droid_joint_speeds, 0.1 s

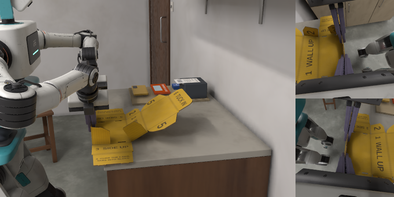R joints 69 65 -78 131 -89 63 -27, 333 -118 883, 0 50 -87, 100 0 0, 3. L joints 83 33 -93 123 -99 58 1, 333 -35 884, 0 -50 -87, -100 0 0, 3. Torso joints 335. Base. Camera 387 -1226 1337, 13 94 -31, 99 -14 -2

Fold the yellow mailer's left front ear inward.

[0.00, 0.00, 0.00, 0.00, 0.00, 0.00, 0.00, 1.00, 0.01, 0.00, 0.00, 0.01, -0.01, 0.01, 0.01, 0.86, 0.000, 0.000, 0.000, 0.00]
